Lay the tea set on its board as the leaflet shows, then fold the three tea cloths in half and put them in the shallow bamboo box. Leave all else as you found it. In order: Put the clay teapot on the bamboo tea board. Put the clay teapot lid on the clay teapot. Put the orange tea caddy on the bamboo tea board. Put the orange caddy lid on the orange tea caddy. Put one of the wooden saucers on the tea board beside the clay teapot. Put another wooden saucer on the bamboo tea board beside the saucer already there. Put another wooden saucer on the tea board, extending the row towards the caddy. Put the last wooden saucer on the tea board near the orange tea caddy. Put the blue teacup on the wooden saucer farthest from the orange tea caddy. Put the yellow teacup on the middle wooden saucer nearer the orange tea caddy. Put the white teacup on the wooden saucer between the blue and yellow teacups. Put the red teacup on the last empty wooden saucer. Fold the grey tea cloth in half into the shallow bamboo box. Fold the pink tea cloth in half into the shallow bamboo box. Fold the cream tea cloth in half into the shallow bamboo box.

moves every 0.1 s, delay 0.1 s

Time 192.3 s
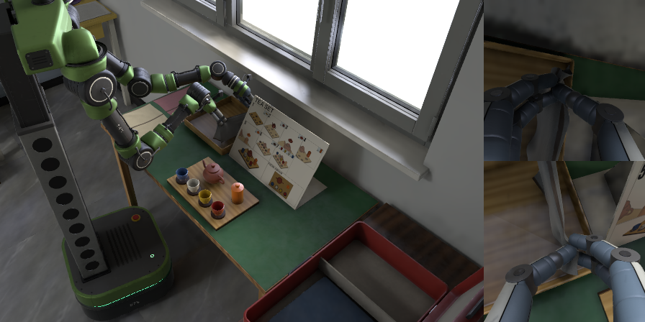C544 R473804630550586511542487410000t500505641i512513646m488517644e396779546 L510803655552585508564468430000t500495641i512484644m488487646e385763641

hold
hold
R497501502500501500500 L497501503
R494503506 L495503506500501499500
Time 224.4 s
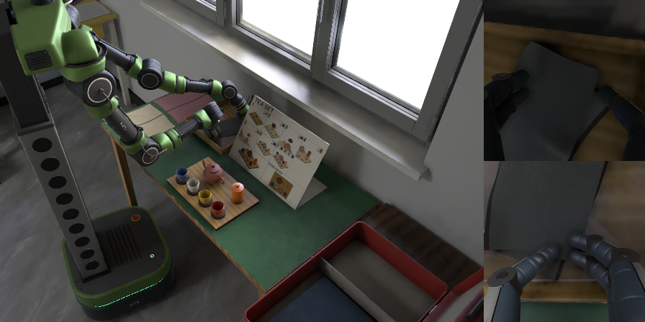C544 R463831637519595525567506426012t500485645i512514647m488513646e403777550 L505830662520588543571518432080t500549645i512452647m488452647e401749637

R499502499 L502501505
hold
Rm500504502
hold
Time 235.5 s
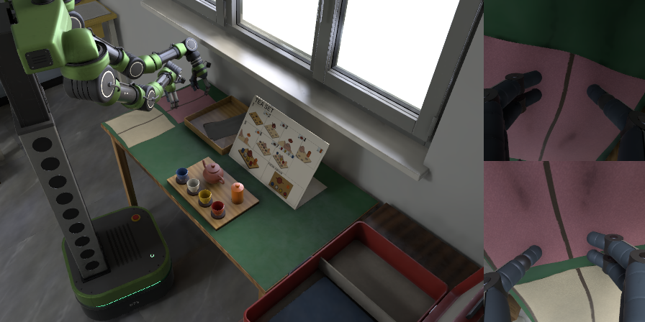C544 R407828694500600500548500412052t500465646i512534647m488534647e396751597 L443828723500600500576500435052t500535646i512466646m488466646e371760671

hold
hold
R499502498 L499502499
R499505497 L499505499
R499508497 L499508498500501501500
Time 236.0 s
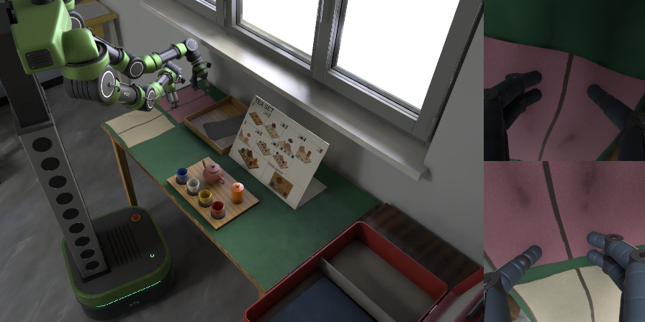C544 R407829694500600500548500412052t500465646i512534647m488534647e396751597 L443829723500600500576500435052t500535646i512466646m488466646e371760671

R500509498 L499508498
R500509498500499500500 L499508499
R500508498 L499508499500500500500
R499505498
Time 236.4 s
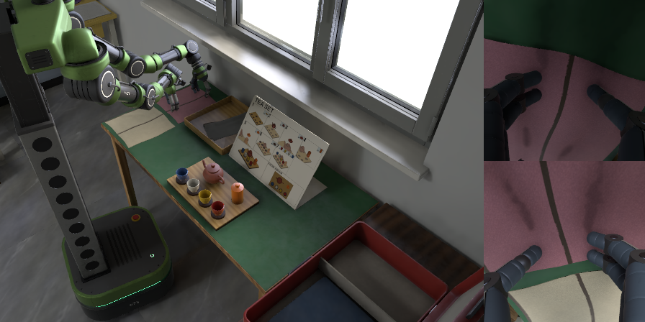C544 R407832694500600500549500413052t500465646i512534647m488534647e396749598 L443832723499600500575500434052t500535646i512466646m488466646e372759672

R499502498
hold
hold
hold
R500500498 L500501499
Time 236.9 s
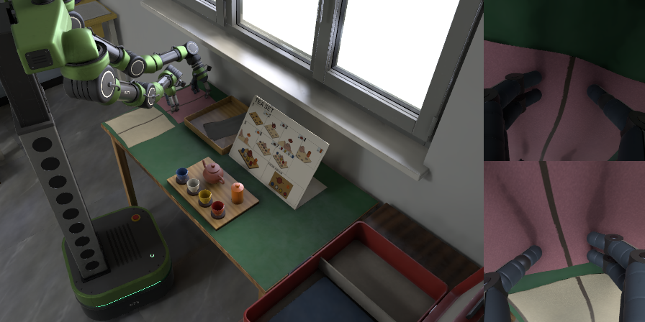C544 R407833694500600500549500413052t500465646i512534647m488534647e396749598 L443833723499600500575500434052t500535646i512466646m488466646e372759672

R500502498 L499502499
R500502498 L499503499
R499503499 L499503498
R499503498 L499503498
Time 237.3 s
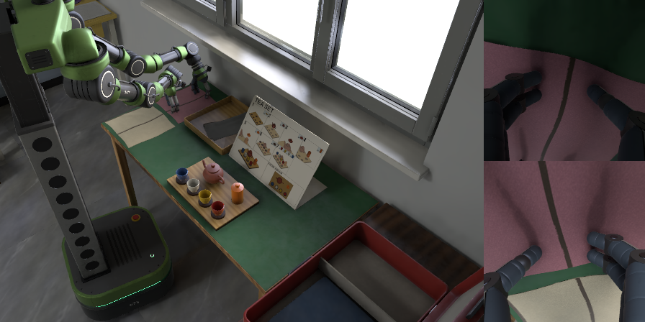C544 R407833694500600500549500413052t500465646i512534647m488534647e396748599 L443833723500600500575500434052t500535646i512466646m488466646e372758672

hold
hold
Lt500500499
R500502498
Rt500504500i500496500m500496500 Lt500496500i500504500m500504500
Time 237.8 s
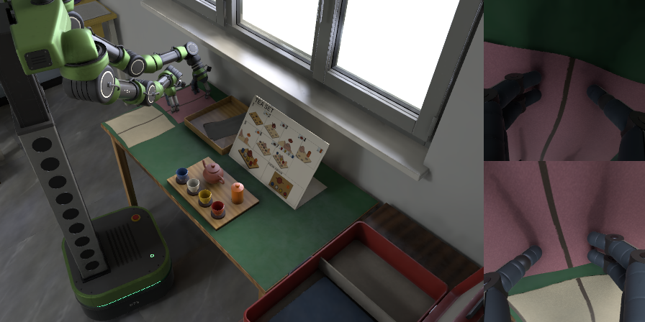C544 R407833694501600499549499413052t500465646i512534647m488534646e397747600 L443833723500600500575500434052t500535645i512466646m488466646e372758673

Rt500505500i500495500m500495500 Li500505500m500505500
Rt500505500
Rt500505500i500495500 L499502499t500495500i500505500m500505500
Rt500505500i500495500m500495500 Lt500495500i500505500m500505500
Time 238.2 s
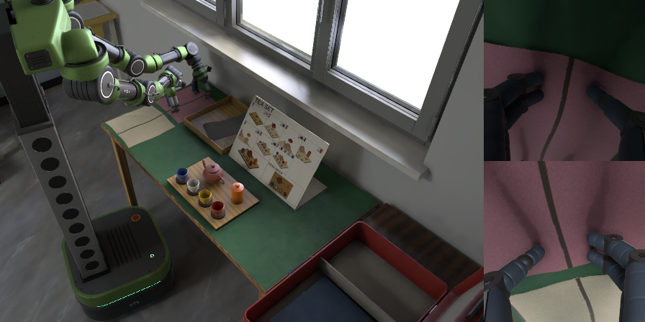C544 R407833693500600499549499413047t500469646i512533647m488533646e397747600 L443833723500600500575500434048t500534645i512469646m488469646e372758673

R499501499t500505500 Lt500499500
Rt500506500i500499500m500500501 Lt500501500i500505500m500505500
Rt500506500 Li500505500m500505500
R499502498t500506500 L499502498i500505500m500505500
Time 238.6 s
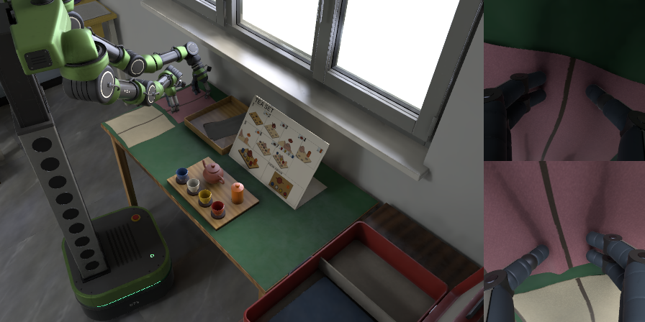C544 R407833694501600499549499413041t500475646i512533647m488533647e397747600 L443833723500600500575500434045t500534646i512472647m488472647e372758673

R499502498501500501500t500506500 Li500505500m500505500
Rt500506500m500499500 Li500505500m500506500
Rt500506500 Li500506500
Rt500506500 Li500506500m500501500
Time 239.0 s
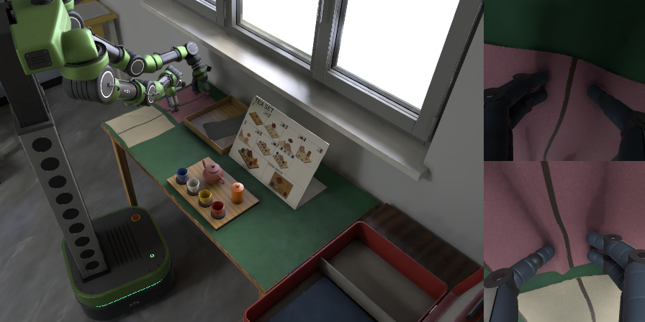C544 R407833694500600500549500413035t500482646i512533647m488534647e397747600 L442833723499600500576501434044t500535646i512475647m488473647e372758673

Rt500506500m500499500 Li500506500
Rt500507500 L500502497i500502499m500502499
Rt500508499m500499500 Lt500489498i500509497m500510497
R500503496t500507497i500496499m500496499 Lt500479494i500517494m500517495
Rt500517492i500487497m500487497 Lt500472490i500522492m500521493
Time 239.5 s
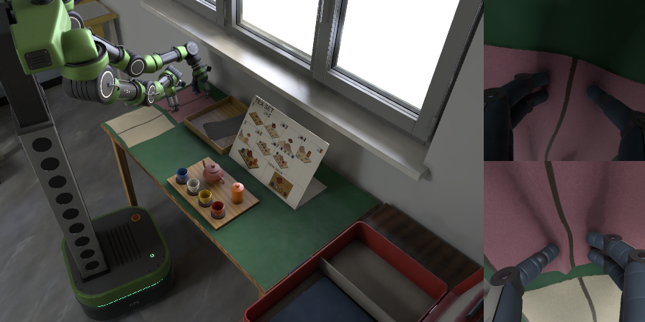C544 R407833694500600501549501413031t500486647i512533647m488535647e397747600 L443833723499600500576501434040t500533645i512476647m488476646e372758672

Rt500523487i500480495m500479495 Lt500477492i500518494m500518494
Rt500521487i500480494m500479495 L499500499t500486495i500513496m500513496
Rt500513492i500485496m500482496 Lt500492499i500509499m500509499
R499500498t500509497i500487497 L499501499t500492498i500510498m500509498
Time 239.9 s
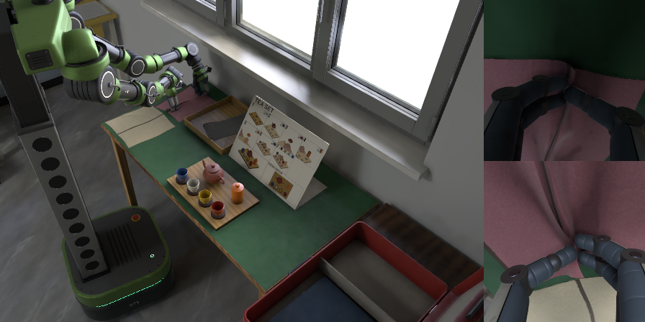C544 R407834694500600500549500413000t500507636i512518643m488518643e397748599 L443834723499600500575500434000t500508638i512496641m488496641e372758672

R499501498 L499501499t500490497i500511497m500510497
R499502498t500510496i500487496m500489497 Lt500489496i500512496m500511496
Rt500510494i500485495m500487496 L500502499t500488495i500512495m500511495
Rt500511494 Lt500487494i500513494m500512495
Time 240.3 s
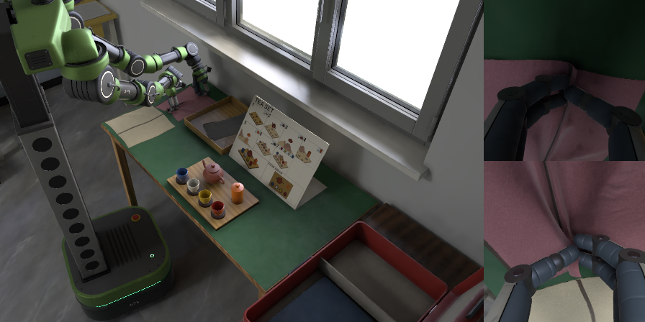C544 R407834694500600500549500413000t500508638i512519644m488519644e397747600 L443834723500600500575500434000t500508640i512498643m488497643e372758673

Ri500484495
Li500513494
Rt500511493m500486495
Ri500483494m500485495
R499502497 Lm500512495
Li500513493m500512494
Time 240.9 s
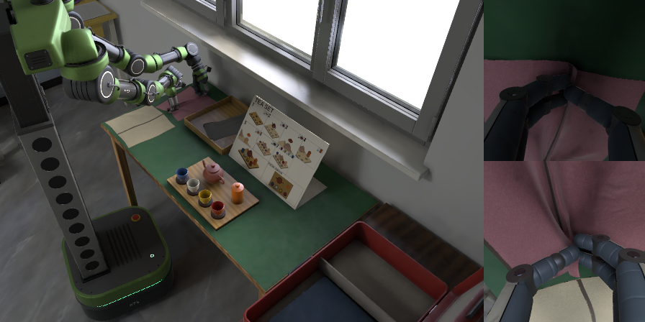C544 R407834694500600500549500413000t500508638i512519645m488519645e397747600 L443834723500600500575500434000t500508640i512498643m488498643e372758673

hold
hold
hold
R499498498 L499499498
R499494498t500512493 L499494498
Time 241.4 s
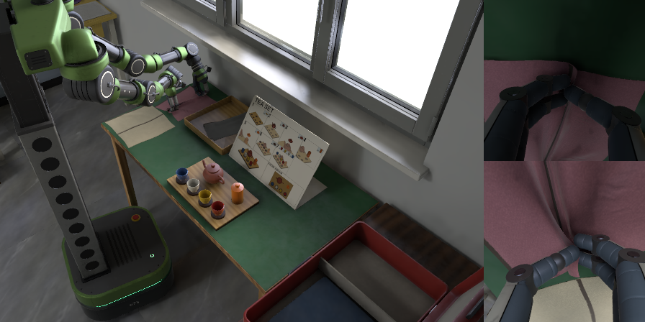C544 R407834694500600500549500413000t500508639i512519645m488519645e397747600 L443834723500600500575500434000t500508640i512498643m488498643e372758673

R499487497 L499488498
R499481497i500483494 L500481498t500486493m500512494
R499476497501500499500m500484494 L500475497500500498500
R499473497503499498500t500513492 L500472496500500496500
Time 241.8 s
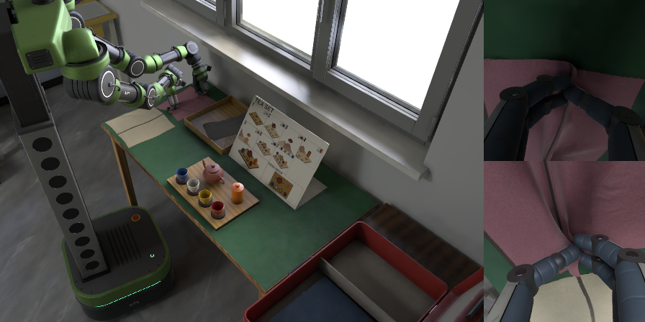C544 R407830694500600500549500413000t500508639i512518645m488519645e396751596 L443831723499600500575500434000t500508640i512498643m488498643e371760671

R498470497506499496500 L499469496501499492500
R498467496508499495500 L499468495501499489500
R499465495510499494500i500482493 L499465493501499486500
R500463493510498494500m500483493 L500464492501499485500m500513494
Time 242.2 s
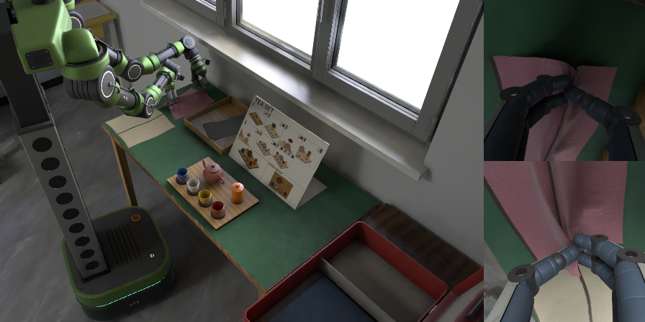C544 R407822693503600505550503413000t500508639i512518646m488519646e394757591 L443822722507600500576495435000t500508640i512498643m488498643e368763669

R501463492508498494500 L502463491500500487500i500514494
R503463491506499495500 L504463490499500490500
R506463490502500496500 L508462489498500493500i500514493
R510463489499501497500 L510463488498500495500t500485493m500513493
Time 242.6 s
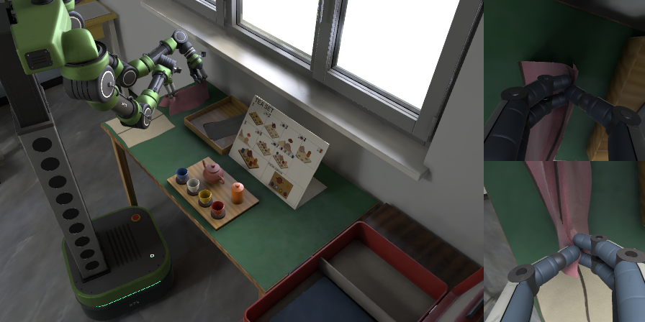C544 R408810692509598515552508415000t500508639i512518646m488519646e392763584 L444810719522598501574484435000t500509641i512499644m488498644e362768665

R512463487 L512463486497501497500
R514464485497501497500 L514464484497501497500
R518468480498501496500 L518468480498501497500t500484492
R522474476498501495500 L522473476500501496500i500514492
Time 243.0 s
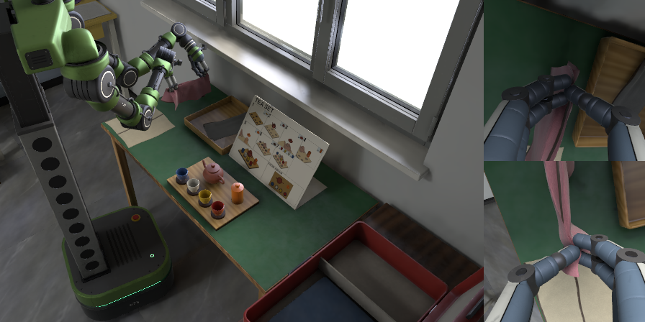C544 R412797687513598514551505414000t500508639i512518646m488519646e393764583 L448797715527596498573478435000t500508641i512499644m488498644e364767665

R526483471499501494500 L527482471502501495500
R529491468499501493500 L530489468503500494500m500514493
R531496466500501492500 L532495466503500494500
R532498465500501491500 L532497465503500494500
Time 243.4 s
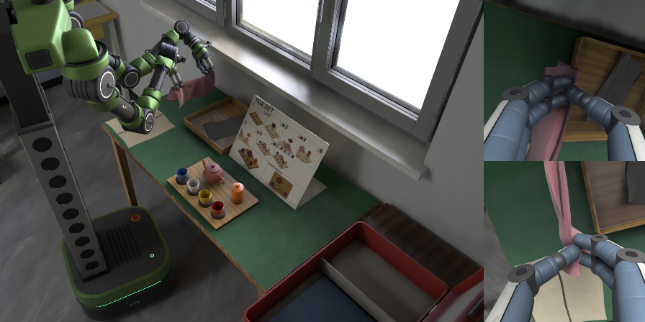C544 R421791679520597513550501414000t500508639i512518646m488519646e395767577 L457791706532595499571476434000t500508641i512499644m488498644e367768660

R532498465501502491500 L532498465504500494500
R532498465501502492500 L532498465504500494500
R532498465501502492500 L532498465504500494500
R532499466500501492500 L532498466504500494500
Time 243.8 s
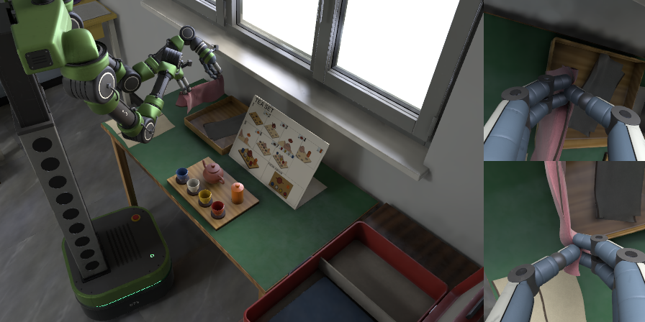C544 R432791668529595514549498413000t500508639i512518646m488519646e396771569 L468791695537593503570474433000t500508641i512499644m488498644e369769655

R532500467500501493500 L532499466503500495500
R531500467500501494500 L532500467503500496500
R531500468500502495500 L532501468502500496500
R531501468500502495500 L531501468502500496500
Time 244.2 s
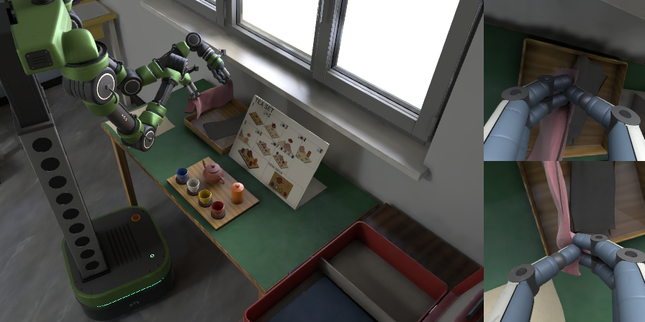C544 R443791657536592514548495412000t500508639i512518646m488519646e397774562 L479791685542591506568473432000t500508641i512499644m488499644e372768651

R531501468501502495500 L531500468502501496500
R531501468501501495500 L531500468502501496500
R531501469501501495500 L532500469503500496500
R531501469500501495500 L531501469503500496500
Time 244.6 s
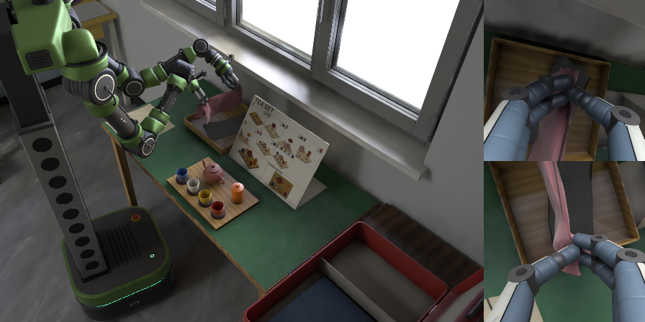C544 R454791648542590514546493411000t500508639i512518646m488519646e398776556 L490791675546589508567472431000t500508641i512499644m488499644e377767647

R531501470500501495500 L531501469502500496500
R529501471500502495500 L529500471502500496500
R523501476500501496500 L523500477
R515500483500501497500 L516500483501500498500
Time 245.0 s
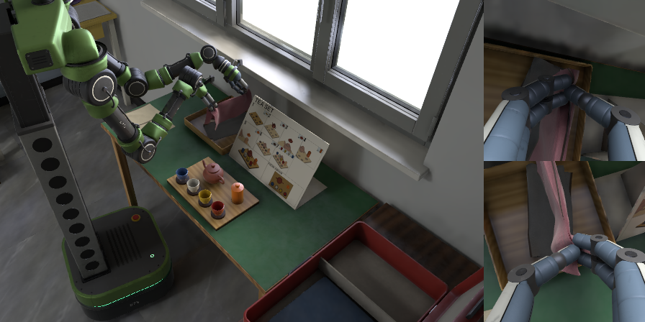C544 R464792638546588514544491411000t500508639i512518646m488519646e398778552 L500792665549587510566471430000t500508641i512499644m488499644e381765644

R508499490 L509499491
L503500496
hold
hold
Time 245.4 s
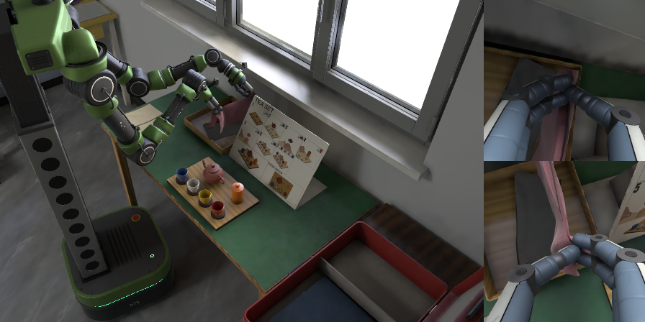C544 R468792635548587514544490411000t500508639i512518646m488519646e398778551 L504792662550586511565471430000t500508641i512499644m488499644e383764643

hold
hold
hold
hold
